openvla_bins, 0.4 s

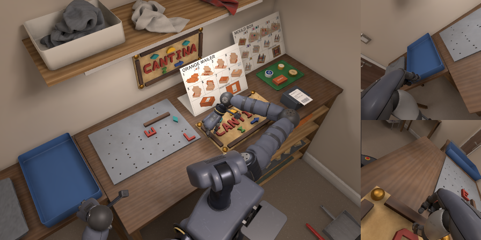R 173 76 1510, 6 62 78, -81 49 -33, 12, tips 15 29 124, 15 67 125, 7 45 63, -10 43 56, -22 42 51. L -297 352 1014, 3 65 76, 74 50 -45, 96, tips 15 12 123, 21 -106 124, 4 -106 125, -13 -107 122, -28 -104 102. Base. Camera 1246, -3 -64 -76

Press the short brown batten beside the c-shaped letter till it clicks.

136 117 125 143 143 114 38 128 126 128 127 129 128 128 126 134 128 127 132 128 127 130 128 128 128 128 128 128 255 128 128 128 128 128 128 128 128 128 128 128 128 128 128 128 128 128 128
